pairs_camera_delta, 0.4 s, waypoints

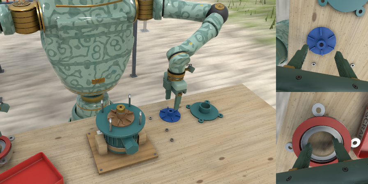R -495 193 841, -4 81 59, 89 29 -35, 49. L 145 40 1055, -3 82 57, 38 54 -75, 64. Base. Camera 720, 4 -81 -58

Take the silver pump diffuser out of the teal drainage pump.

R: position x=+0 y=+18 z=+14 rotation rx=-0.1 ry=-0.1 rz=+0.1 grip=+11 | L: position x=+0 y=+0 z=+0 | base forward=+0 left=+0 turn_left=+0.0
